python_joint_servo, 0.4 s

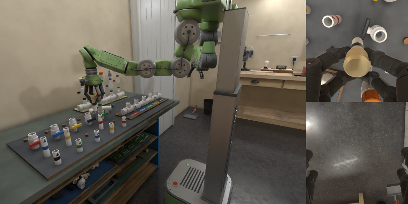R joints 62 -24 89 53 108 161 55, 262 -541 164, 0 -1 -100, 99 -16 0, 126, tips 18 -74 147, 18 74 147, -18 74 147, -18 -74 147. L joints 33 10 67 33 59 -146 -139, 500 466 155, -1 -1 -100, 97 26 -1, 13, tips 18 14 145, 18 -15 146, -18 -3 142, -18 6 142. Torso joints 713. Base. Camera -234 993 417, 52 -79 -31, -84 -54 -2
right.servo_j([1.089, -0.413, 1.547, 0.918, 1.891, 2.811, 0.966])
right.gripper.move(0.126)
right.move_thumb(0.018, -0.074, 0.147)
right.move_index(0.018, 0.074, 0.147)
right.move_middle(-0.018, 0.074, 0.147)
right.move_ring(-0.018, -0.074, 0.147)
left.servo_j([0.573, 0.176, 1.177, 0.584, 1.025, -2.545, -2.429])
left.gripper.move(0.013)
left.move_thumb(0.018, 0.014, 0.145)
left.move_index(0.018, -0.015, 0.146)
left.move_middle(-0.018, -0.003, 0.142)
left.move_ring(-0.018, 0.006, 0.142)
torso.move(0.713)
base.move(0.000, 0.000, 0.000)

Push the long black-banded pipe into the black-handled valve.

right.servo_j([1.090, -0.414, 1.548, 0.919, 1.891, 2.811, 0.966])
left.servo_j([0.582, 0.268, 1.113, 0.556, 1.006, -2.523, -2.456])
left.gripper.move(0.000)
left.move_thumb(0.019, -0.016, 0.127)
left.move_index(0.018, 0.028, 0.115)
left.move_middle(-0.018, 0.028, 0.119)
left.move_ring(-0.018, -0.026, 0.119)
